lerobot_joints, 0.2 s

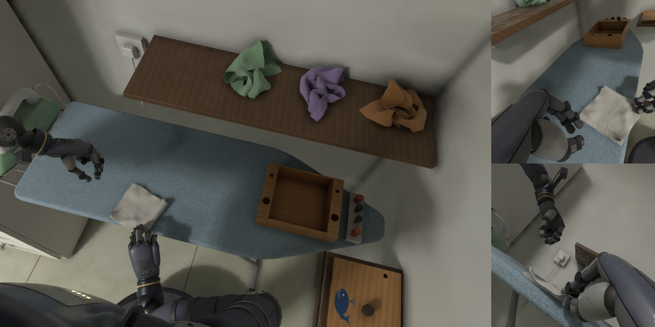R joints 22 20 -111 84 -90 -83 123, 327 41 897, 80 39 -47, 42 21 89, 0, tips 15 37 125, 24 49 125, 7 53 126, -9 40 58, -21 39 53. L joints 31 61 -54 105 95 -47 -14, 424 191 991, -30 -30 -90, -71 71 0, 8, tips 15 -35 125, 24 -58 125, 7 -58 125, -10 -40 66, -21 -39 60. Torso joints 868. Base. Camera 120 -253 1833, 47 5 -88, 22 -97 7
{"right_j1.pos": 21.8, "right_j2.pos": 20.2, "right_j3.pos": -110.6, "right_j4.pos": 84.1, "right_j5.pos": -89.7, "right_j6.pos": -82.6, "right_j7.pos": 123.3, "right_grip.pos": 0, "right_thumb_x.pos": 14.7, "right_thumb_y.pos": 37.0, "right_thumb_z.pos": 125.2, "right_index_x.pos": 24.2, "right_index_y.pos": 49.4, "right_index_z.pos": 125.4, "right_middle_x.pos": 6.8, "right_middle_y.pos": 52.6, "right_middle_z.pos": 126.2, "right_ring_x.pos": -9.4, "right_ring_y.pos": 39.9, "right_ring_z.pos": 58.2, "right_little_x.pos": -20.9, "right_little_y.pos": 39.4, "right_little_z.pos": 52.7, "left_j1.pos": 31.4, "left_j2.pos": 61.3, "left_j3.pos": -54.0, "left_j4.pos": 105.4, "left_j5.pos": 95.0, "left_j6.pos": -47.4, "left_j7.pos": -14.5, "left_grip.pos": 8, "left_thumb_x.pos": 14.8, "left_thumb_y.pos": -35.3, "left_thumb_z.pos": 124.5, "left_index_x.pos": 24.0, "left_index_y.pos": -57.7, "left_index_z.pos": 125.5, "left_middle_x.pos": 6.6, "left_middle_y.pos": -58.4, "left_middle_z.pos": 125.5, "left_ring_x.pos": -10.0, "left_ring_y.pos": -40.0, "left_ring_z.pos": 66.1, "left_little_x.pos": -21.4, "left_little_y.pos": -39.4, "left_little_z.pos": 59.8, "t1.pos": 868.0, "forward.pos": 0.0, "left.pos": 0.0, "turn_left.pos": 0.0}

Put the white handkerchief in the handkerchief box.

{"right_j1.pos": 22.1, "right_j2.pos": 21.5, "right_j3.pos": -110.4, "right_j4.pos": 87.5, "right_j5.pos": -89.6, "right_j6.pos": -82.3, "right_j7.pos": 121.2, "right_grip.pos": 0, "right_thumb_x.pos": 18.9, "right_thumb_y.pos": 72.4, "right_thumb_z.pos": 108.6, "right_index_x.pos": 18.4, "right_index_y.pos": 32.6, "right_index_z.pos": 117.7, "right_middle_x.pos": 4.5, "right_middle_y.pos": 35.6, "right_middle_z.pos": 116.0, "right_ring_x.pos": -10.4, "right_ring_y.pos": 40.8, "right_ring_z.pos": 57.4, "right_little_x.pos": -20.5, "right_little_y.pos": 40.1, "right_little_z.pos": 51.9, "left_j1.pos": 31.4, "left_j2.pos": 61.3, "left_j3.pos": -54.0, "left_j4.pos": 105.4, "left_j5.pos": 95.0, "left_j6.pos": -47.4, "left_j7.pos": -14.5, "left_grip.pos": 8, "left_thumb_x.pos": 15.4, "left_thumb_y.pos": -35.5, "left_thumb_z.pos": 124.2, "left_index_x.pos": 24.1, "left_index_y.pos": -57.9, "left_index_z.pos": 125.5, "left_middle_x.pos": 6.6, "left_middle_y.pos": -59.1, "left_middle_z.pos": 125.4, "left_ring_x.pos": -10.0, "left_ring_y.pos": -40.0, "left_ring_z.pos": 66.1, "left_little_x.pos": -21.2, "left_little_y.pos": -39.5, "left_little_z.pos": 59.9, "t1.pos": 868.1, "forward.pos": 0.0, "left.pos": 0.0, "turn_left.pos": 0.0}
